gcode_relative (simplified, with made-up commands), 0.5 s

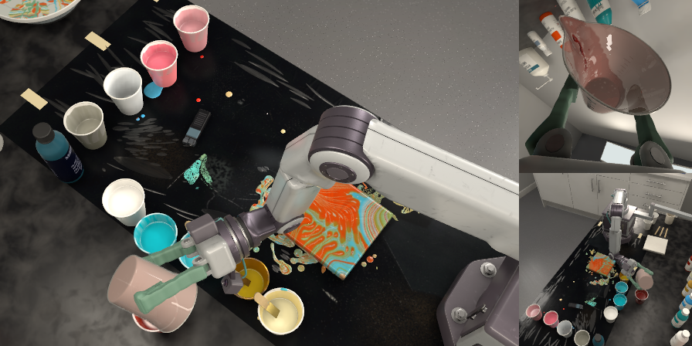R 464 323 205, 41 91 2, -67 29 68, 75. Camera 219 381 954, 26 -34 -90, -80 -61 0

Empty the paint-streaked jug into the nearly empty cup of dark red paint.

G91 G1 X0.0 Y0.0 Z0.0 A0.0 B0.0 C0.0 S73.0
